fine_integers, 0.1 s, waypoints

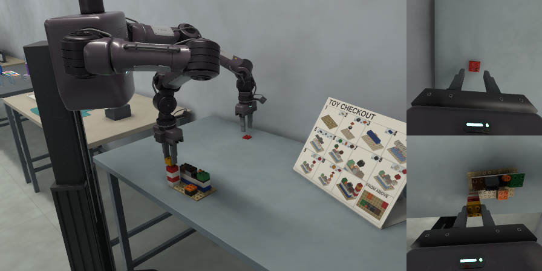R 240 14 114, 0 0 -100, 67 -74 0, 30. L 562 430 53, 0 0 -100, -67 -75 0, 44. Base. Camera 376 -1151 658, -1 93 -37, 100 -1 -7
23956,1355,11374,-29274,-11297,54,3038,56174,43038,5267,-29343,11190,-24,4437,0,0,0

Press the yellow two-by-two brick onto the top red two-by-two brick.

24135,1571,10508,-29277,-11298,49,21,56307,43009,1725,-29343,11190,-22,4437,22,-7,3
